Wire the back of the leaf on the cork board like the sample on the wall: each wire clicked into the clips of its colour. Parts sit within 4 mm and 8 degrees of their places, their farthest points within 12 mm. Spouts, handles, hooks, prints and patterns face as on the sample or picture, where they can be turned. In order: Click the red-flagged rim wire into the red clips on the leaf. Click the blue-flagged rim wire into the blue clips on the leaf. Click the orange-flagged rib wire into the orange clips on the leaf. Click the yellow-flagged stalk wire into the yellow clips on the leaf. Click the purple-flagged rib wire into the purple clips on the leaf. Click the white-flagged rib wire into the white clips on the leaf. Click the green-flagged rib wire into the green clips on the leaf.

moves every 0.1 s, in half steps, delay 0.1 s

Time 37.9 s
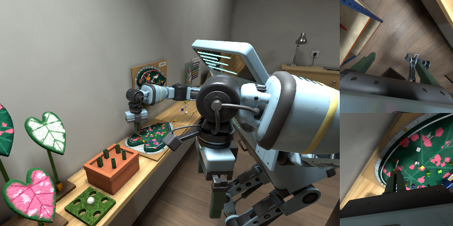C524 R456634469500600500591500542004e515589517 L521585323501600500497500600110e594544304

R498514499500502500500
R498514499
R500516500
R502516499
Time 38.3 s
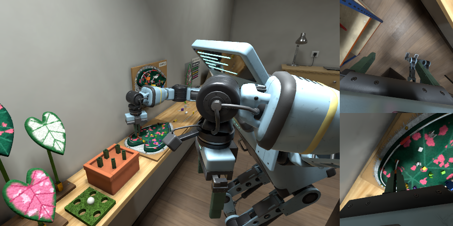C524 R455637469500600500591500541004e515590517 L521585323501600500497500600110e594544304

R500516500
R500520500
R500528500
R500536500499500498500
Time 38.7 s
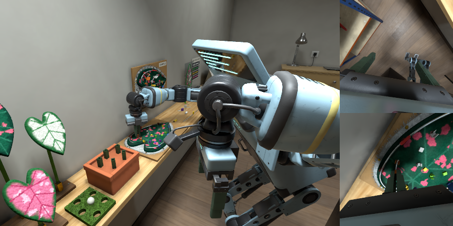C524 R455638469499600500591501541004e515591517 L521585323500600500497500600110e594544305

R500540500
R500544500
hold
hold
R500530500
